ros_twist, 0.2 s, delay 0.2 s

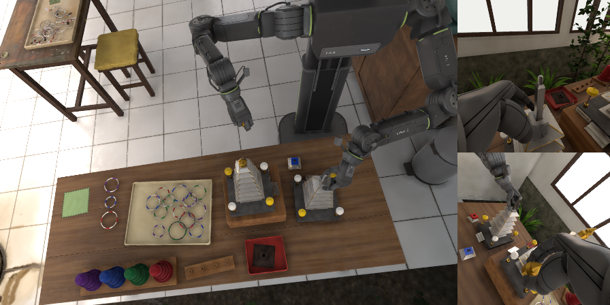R 372 -373 1172, 0 0 -100, 89 45 0, 18, tips 12 24 104, 19 54 105, 6 55 105, -9 36 47, -18 35 43. L 553 -116 1042, 1 -65 -76, -100 -3 2, 15, tips 13 -20 105, 12 -58 105, 5 -37 52, -8 -36 47, -18 -35 43. Base. Camera 892 -304 2073, -41 -13 -90, -1 99 -14

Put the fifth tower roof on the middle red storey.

right_twist: {linear: {x: 0.000, y: 0.000, z: 0.000}, angular: {x: 0.00, y: 0.00, z: 0.00}}
right_gripper: {position: 0.003}
right_thumb: {thumb_x: 0.000, thumb_y: 0.000, thumb_z: 0.000}
right_index: {index_x: 0.000, index_y: 0.000, index_z: 0.000}
right_middle: {middle_x: 0.000, middle_y: 0.000, middle_z: 0.000}
right_ring: {ring_x: 0.000, ring_y: 0.000, ring_z: 0.000}
right_little: {little_x: 0.000, little_y: 0.000, little_z: 0.000}
left_twist: {linear: {x: 0.000, y: 0.000, z: 0.000}, angular: {x: 0.00, y: 0.00, z: 0.00}}
left_gripper: {position: 0.029}
left_thumb: {thumb_x: 0.000, thumb_y: 0.011, thumb_z: 0.000}
left_index: {index_x: 0.000, index_y: -0.010, index_z: 0.000}
left_middle: {middle_x: 0.000, middle_y: 0.000, middle_z: 0.016}
left_ring: {ring_x: 0.000, ring_y: -0.001, ring_z: 0.016}
left_little: {little_x: -0.001, little_y: 0.005, little_z: 0.010}
cmd_vel: {linear: {x: 0.000, y: 0.000}, angular: {z: 0.00}}
